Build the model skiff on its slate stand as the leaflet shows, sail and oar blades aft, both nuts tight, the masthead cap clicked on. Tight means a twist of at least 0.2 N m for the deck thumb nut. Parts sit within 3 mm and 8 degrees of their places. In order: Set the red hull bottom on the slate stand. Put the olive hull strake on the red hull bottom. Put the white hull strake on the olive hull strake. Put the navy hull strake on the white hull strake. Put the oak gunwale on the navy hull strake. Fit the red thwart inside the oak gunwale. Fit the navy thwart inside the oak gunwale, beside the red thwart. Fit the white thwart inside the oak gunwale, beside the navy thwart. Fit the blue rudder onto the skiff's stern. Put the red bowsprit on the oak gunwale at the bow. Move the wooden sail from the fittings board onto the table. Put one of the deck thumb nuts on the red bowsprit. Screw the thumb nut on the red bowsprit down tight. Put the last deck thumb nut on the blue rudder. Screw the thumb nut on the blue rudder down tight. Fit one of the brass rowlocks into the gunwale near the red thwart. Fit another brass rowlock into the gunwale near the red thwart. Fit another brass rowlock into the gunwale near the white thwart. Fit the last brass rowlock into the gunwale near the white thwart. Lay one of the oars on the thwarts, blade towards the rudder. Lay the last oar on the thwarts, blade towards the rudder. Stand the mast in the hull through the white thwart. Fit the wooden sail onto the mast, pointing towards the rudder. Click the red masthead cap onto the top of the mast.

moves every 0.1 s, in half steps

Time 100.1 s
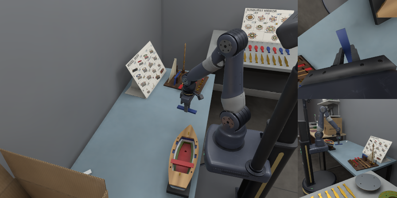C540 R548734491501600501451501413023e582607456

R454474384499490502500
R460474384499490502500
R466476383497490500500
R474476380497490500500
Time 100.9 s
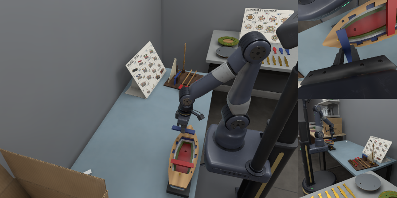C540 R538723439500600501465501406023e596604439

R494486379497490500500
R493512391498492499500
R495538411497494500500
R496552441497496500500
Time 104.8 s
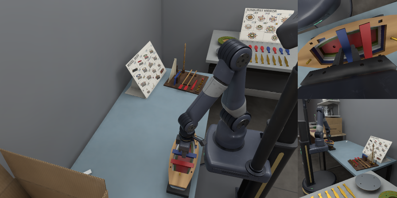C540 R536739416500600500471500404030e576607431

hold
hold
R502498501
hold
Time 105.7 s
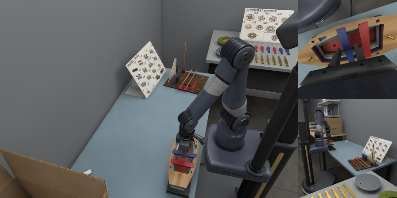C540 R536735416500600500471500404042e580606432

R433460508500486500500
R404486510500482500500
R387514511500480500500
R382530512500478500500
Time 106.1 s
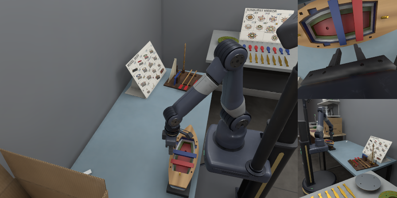C540 R517732418501600500484500401042e570609431

R385532511500476500500
R385532511500476500500
R385532511500478503500
R393530511500480503500
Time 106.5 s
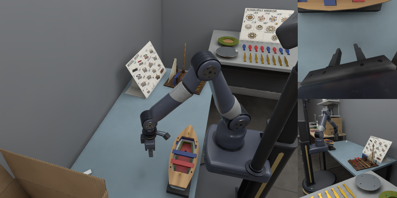C540 R491739420501600500501500400042e549619430

R404528510500482503500
R431522507502486501500
R456516505500490500500
R479508503
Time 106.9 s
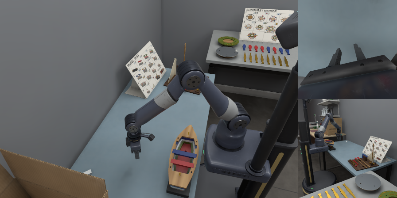C540 R475744421502600500512500401042e536628430

hold
R502500501500500503500
hold
R503498500
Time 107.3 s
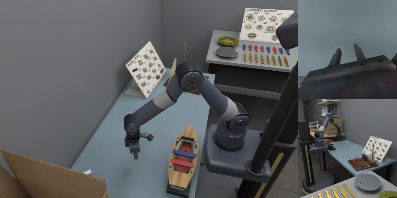C540 R474745421501600500512500401042e536628430

hold
hold
hold
R503498500
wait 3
B500504500
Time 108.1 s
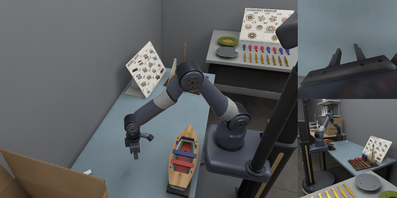C540 R474744421500600500512500401042e536628430

B501517500
B502531500
B502539500
R501498498 B501538500
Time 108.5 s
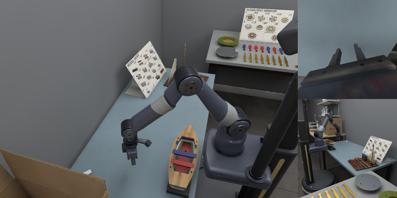C540 R471744410500600500512500401042e533628419

B501527500
hold
hold
hold
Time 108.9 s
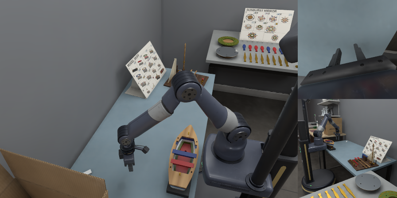C540 R469744404500600500512500401042e531628413

hold
R501500498
hold
hold
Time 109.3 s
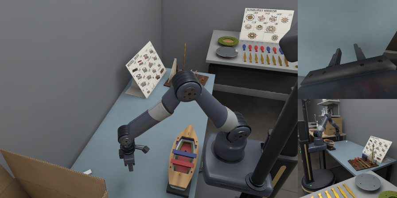C540 R469744404500600500512500401042e531628413

R482502503497496503500
R458508503496492507500
R427516505494486510500
R400520506494480513500
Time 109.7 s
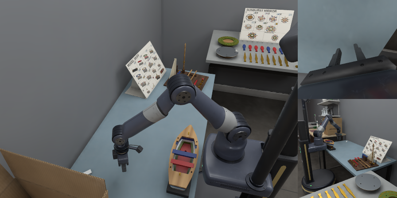C540 R457747405495600497520498402042e526633414

R382526509493478518500
R375526511491476519500
R373526509493476520500
R374526508495476522500
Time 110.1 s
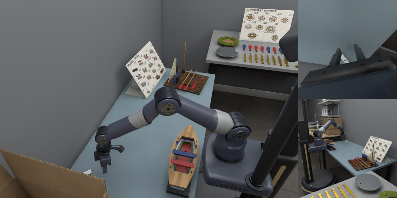C540 R429753406483598489538496407042e513649417

R380524508495478522500
R388522507493480520500
R413518507496484517500
R439514506498490511500
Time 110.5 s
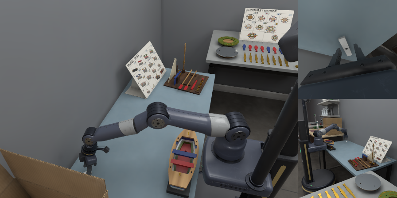C540 R408758408473595483550499414042e504672419

R467506501499494507500
R486506501
hold
hold
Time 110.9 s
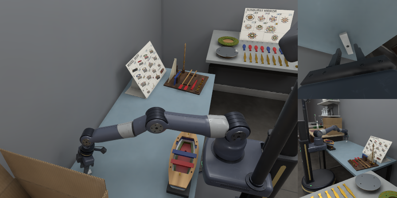C540 R404760408472594482552499414042e502679420

hold
hold
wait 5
R500516503499500502500
R499534502
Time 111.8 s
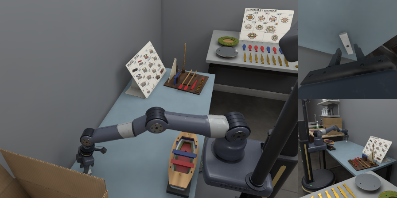C540 R404761408471594482552499414042e502680420

R500540503
R502534501
R502520501
hold
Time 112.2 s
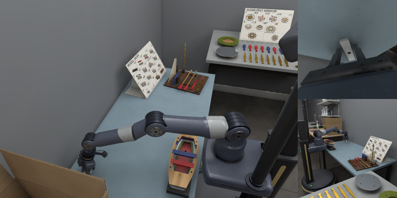C540 R404769408471594482552499414042e501686420

hold
R503498500500500500460
R502498501500500500460
R502498501500500500460
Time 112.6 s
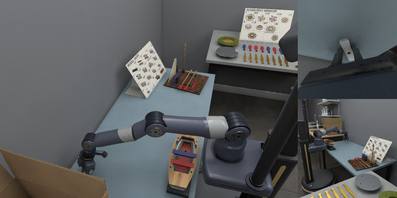C540 R404768408471594482552499414028e501686420

R503498503500500500468
hold
hold
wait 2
R508480497
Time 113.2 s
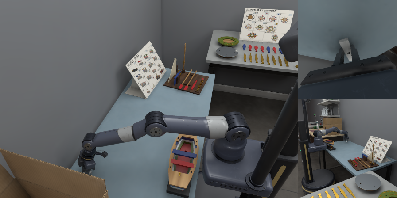C540 R404769408471594482552499414023e501686420

R519464490500504500500
R544454477500508500500
R570458465500514500500
R590460454500518500500
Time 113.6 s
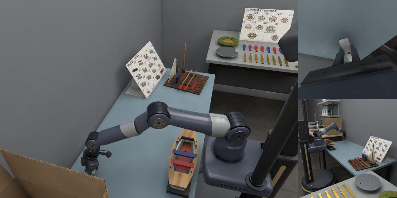C540 R413760403470594484546500411023e506666417

R603468448501520498500
R608470445500520497500
R608472445500520497500
R608472445501520498500
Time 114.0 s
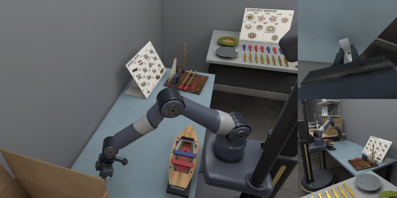C540 R435754391468594489532500405023e518644409

R608472445500522500500
R604472447498520499500
R593474453498518499500
R571482463500514500500
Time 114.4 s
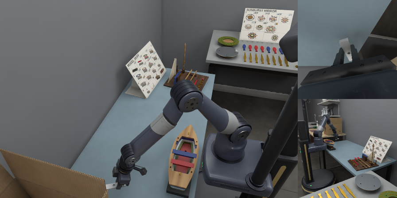C540 R457748380466594494517500402023e531630401

R549492476500510500500
R526498488
hold
hold
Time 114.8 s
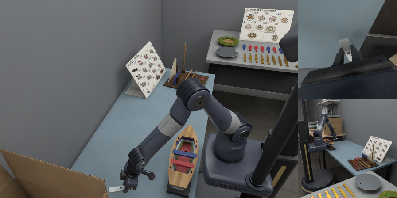C540 R463747376466594496513500401023e535627399

hold
hold
B500498500
B500492500
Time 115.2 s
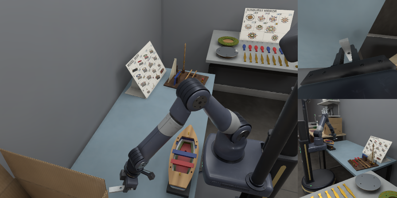C540 R463747377466594496513500401023e535628400

R503498503 B500482500
B500471500
B500461500
B500453500
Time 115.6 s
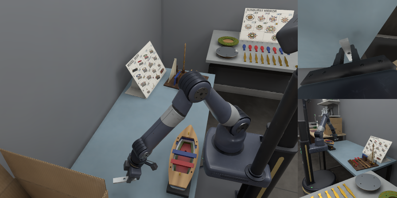C540 R467747391466594496513500401023e538627411

B500446500
B500441500
B500436500
B500433500
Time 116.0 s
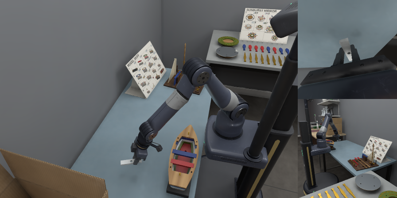C540 R474747416466594495513500401023e545627436

B500434500
B500434500
B500438500
B500444500
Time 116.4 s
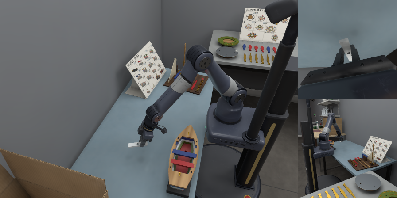C540 R481747443466594495513500401023e552627463

B500449500
B500458500
B500466500
B500477500
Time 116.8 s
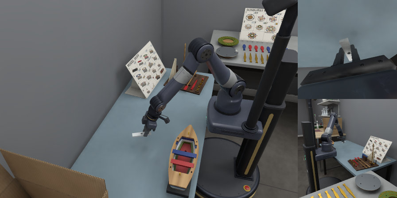C540 R485747460466594495513500401023e557627481

B500488500
hold
hold
hold
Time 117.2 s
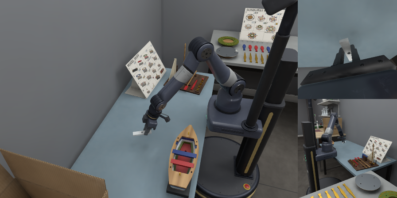C540 R486747461466594496513500401023e557627484

hold
R504476501
R511454496500502500500
R531434485500506500500
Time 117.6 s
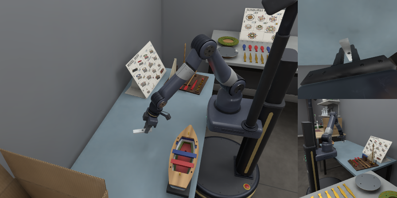C540 R487741460466594496512500401023e560625485

R556426472500510500500
R583440458498516499500
R601468447500522497500
R609486441501522498500
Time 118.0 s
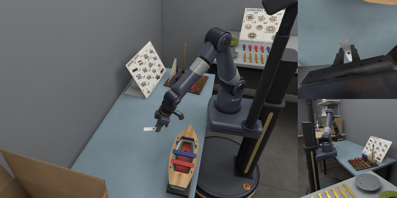C540 R506730450466594501499500400023e575616483

R613494439500522500500
R615496440498524499500
R615498440498524499500
R611500442498522499500
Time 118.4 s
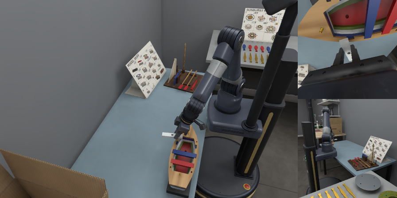C540 R530729437466594506481500402023e587613478

R601504447500520500500
R575514462500514500500
R548522475498510499500
R525520487
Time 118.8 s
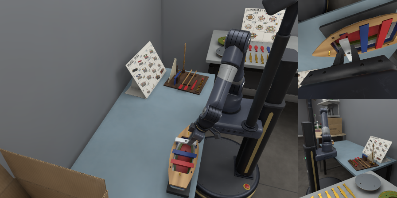C540 R544732429467594510472500404023e593613472

R510514495
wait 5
R500500503
hold
hold
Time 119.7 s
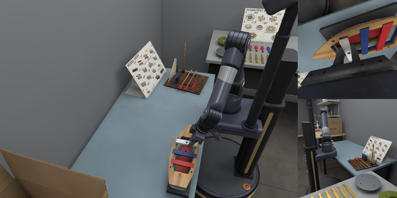C540 R545734429467594510472500404023e593614471

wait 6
R499504502
R499510502503502500500
R499510502
R502508501
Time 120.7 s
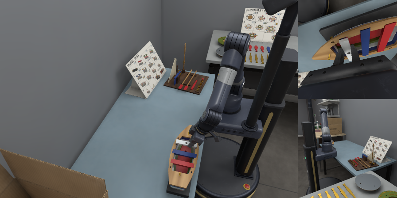C540 R545736429467594511471501404023e592615469

R502510501
R500510503
R500506503
hold
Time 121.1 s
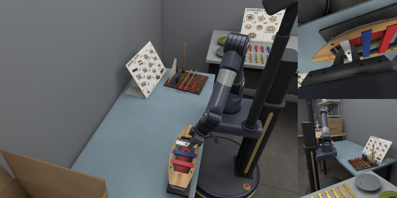C540 R545738429467594511471501404023e591616468

hold
hold
R500502500497500500500
R500506500
hold
